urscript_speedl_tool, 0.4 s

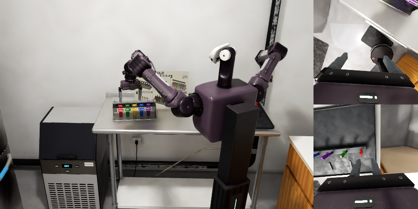R 756 860 2080, 0 100 1, 100 0 -4, 30. L -160 779 1742, -4 100 -1, 92 4 39, 110. Base. Camera 1067, 0 42 91, 100 0 0

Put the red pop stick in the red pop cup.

speedl(in_tool([-0.001, -0.040, 0.085, 0.00, -0.02, 0.01]), a=5) # right
rq_move(186) # right
speedl(in_tool([-0.001, 0.003, -0.002, 0.01, 0.00, 0.02]), a=5) # left
rq_move(0) # left
set_base([0.000, 0.000, 0.000])
